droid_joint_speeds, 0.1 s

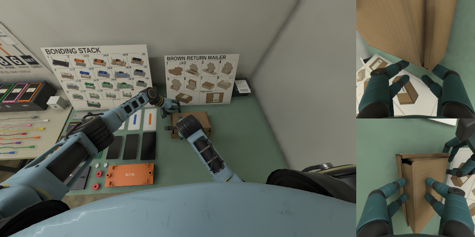R joints -7 -1 -32 116 -18 -89 32, 410 -74 945, 42 -3 -91, 90 -6 42, 36, tips 19 -26 131, 19 27 131, -19 27 131, -19 -24 130. L joints 55 3 -74 37 98 -49 -81, 562 -50 898, 7 -63 -77, 9 77 -63, 25, tips 19 21 131, 19 -20 131, -19 -21 131, -19 20 131. Torso joints 853. Base. Head -7 59. Camera 121 -8 1537, 51 -6 -86, -12 -99 0

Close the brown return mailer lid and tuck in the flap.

[0.12, -0.12, 0.14, -0.28, 0.18, -0.19, -0.09, 0.66, 0.000, 0.000, 0.000, 0.000, 0.021, 0.000, 0.000, 0.024, 0.004, 0.000, -0.013, -0.001, 0.00, -0.01, 0.00, -0.01, 0.00, 0.00, -0.01, 0.77, 0.000, 0.000, 0.000, 0.000, 0.000, 0.000, 0.000, 0.000, 0.000, 0.000, 0.000, 0.000, 0.000, 0.000, 0.000, 0.00, 0.00, 0.00]
